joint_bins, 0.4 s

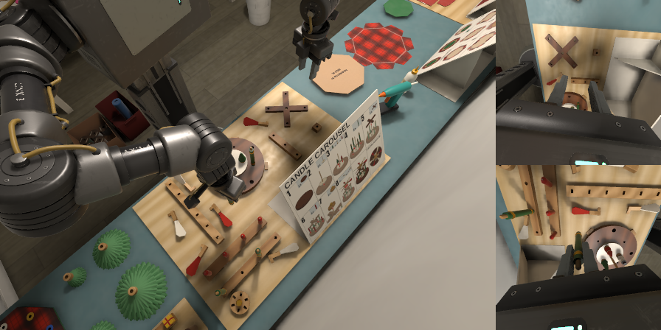R joints 99 26 -117 108 -66 1 -109, 494 -201 212, 1 0 -100, -99 -14 -1, 16. L joints 109 35 -115 122 -70 6 69, 450 240 280, 0 0 -100, 96 -28 0, 40. Torso joints 823. Base. Camera 712 -303 877, -31 28 -91, 77 63 -7

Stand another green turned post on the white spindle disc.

112 103 128 152 130 102 175 0 128 128 128 128 128 128 128 92 128 128 128 128
